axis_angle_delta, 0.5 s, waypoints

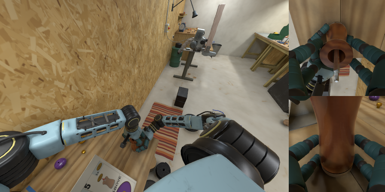R 337 -139 30, -6 96 -29, 100 7 0, 48, tips 19 -32 131, 19 32 131, -19 33 131, -19 -33 131. L 338 -140 125, 1 -1 -100, 87 48 0, 42, tips 19 29 130, 19 -29 131, -19 -29 131, -19 29 131. Base. Camera 121 -51 665, 59 -43 -68, -59 -81 0

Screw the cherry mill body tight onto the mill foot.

right position: 0.0 0.0 0.0; rotation: -0.10 -0.07 -0.99 0.5; gripper: 4.8; thumb: 0.0 0.0 0.0; index: 0.0 0.0 0.0; middle: 0.0 -3.8 -1.4; ring: 0.0 3.6 -1.2
left position: 0.0 0.1 0.1; rotation: 0.00 0.00 1.00 74.1; gripper: 4.3; thumb: -0.1 0.1 0.1; index: 0.0 0.0 0.0; middle: 0.0 0.0 0.0; ring: 0.0 0.0 0.0
base: 0.0 0.0 0.0
